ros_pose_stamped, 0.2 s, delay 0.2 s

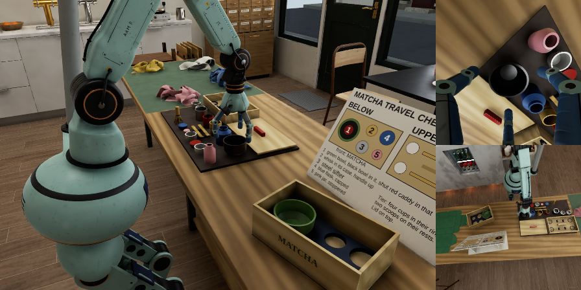R 389 35 91, 0 0 -100, -29 96 0, 111, tips 0 -64 147, 55 32 147, -55 32 147. Base. Camera -55 -878 583, 34 82 -47, 92 -39 -2
pose: {position: {x: 0.3886, y: 0.0346, z: 0.0906}, orientation: {x: 0.148, y: -0.989, z: 0.001, w: 0.000}}
gripper: {position: 0.1108}
thumb: {thumb_x: 0.0000, thumb_y: -0.0636, thumb_z: 0.1470}
index: {index_x: 0.0549, index_y: 0.0315, index_z: 0.1468}
middle: {middle_x: -0.0548, middle_y: 0.0318, middle_z: 0.1469}
base: {forward: 0.0000, left: 0.0000, turn_left: 0.000}

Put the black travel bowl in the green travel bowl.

pose: {position: {x: 0.3880, y: 0.0351, z: 0.0837}, orientation: {x: 0.149, y: -0.989, z: 0.000, w: -0.001}}
gripper: {position: 0.1040}
thumb: {thumb_x: 0.0000, thumb_y: -0.0576, thumb_z: 0.1470}
index: {index_x: 0.0498, index_y: 0.0286, index_z: 0.1469}
middle: {middle_x: -0.0508, middle_y: 0.0288, middle_z: 0.1469}
